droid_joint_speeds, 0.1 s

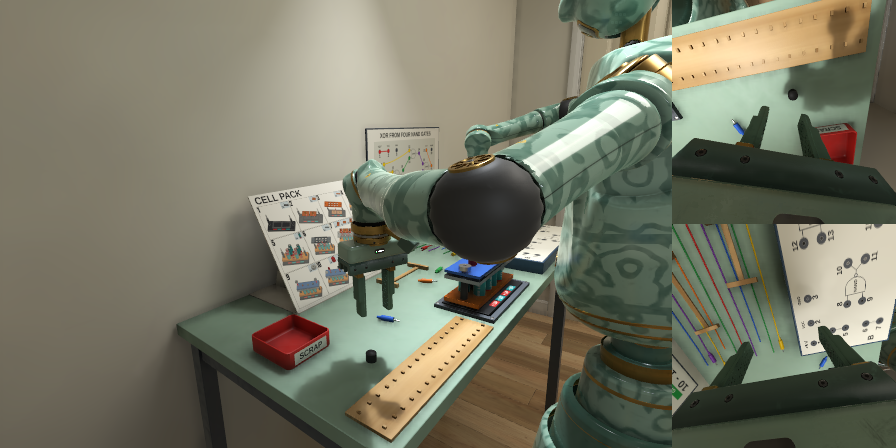R joints 118 72 -122 113 -116 91 -71, 421 -378 157, 0 0 -100, -99 12 0, 92. L joints 54 68 -57 118 108 -108 -131, 399 335 100, -1 -1 -100, 51 86 -1, 42. Torso joints 327. Base. Camera 97 857 388, 57 -79 -22, -82 -58 -5

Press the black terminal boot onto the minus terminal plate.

[0.00, 0.00, 0.00, 0.00, 0.00, 0.00, 0.00, 0.17, -0.28, -0.05, 0.02, -0.33, -0.29, 0.39, -0.43, 0.59, 0.000, 0.000, 0.000, 0.00]
